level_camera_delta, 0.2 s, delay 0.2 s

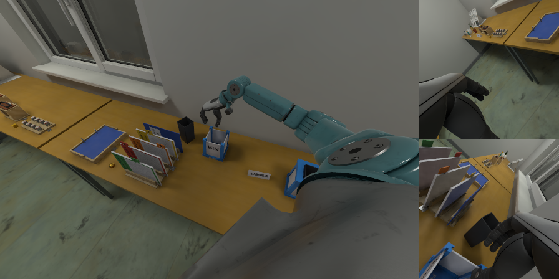R 6 462 539, 0 100 0, -89 0 46, 42, tips 15 18 124, 21 75 125, 4 75 125. L -530 382 -19, 0 100 0, 84 0 -54, 96, tips 15 12 123, 21 -106 124, 4 -106 125. Base. Head -39 47. Camera 655, 0 73 68, 100 0 0

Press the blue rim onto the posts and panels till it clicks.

R529499497500540500500t500500500i500500500m500500500 L500500500 B500500500 E501500
